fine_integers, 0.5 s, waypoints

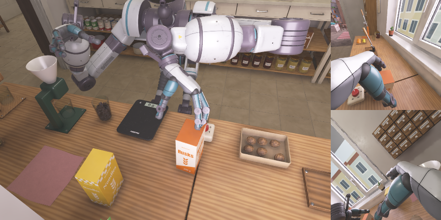R 632 -183 343, 39 91 -17, 91 -35 20, 119, tips 21 -14 152, 30 130 154, 6 130 155. L 788 231 217, 57 -5 -82, -8 -100 1, 108, tips 21 6 153, 30 -122 155, 6 -122 155. Camera 1227 348 697, -67 -25 -70, -29 95 -5
63219,-18319,34346,-15717,-12846,-15200,11900,2128,-1358,15191,2994,12957,15361,575,13025,15452,78770,23054,21724,29679,-1192,9280,10795,2145,639,15329,2960,-12218,15496,585,-12174,15497

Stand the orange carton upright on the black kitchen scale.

63192,-18321,34348,-15742,-12839,-15209,11900,2124,-1353,15192,2996,12954,15362,572,13023,15453,75107,27558,21487,29714,-1553,8908,10744,2150,638,15332,2954,-12212,15499,589,-12196,15496
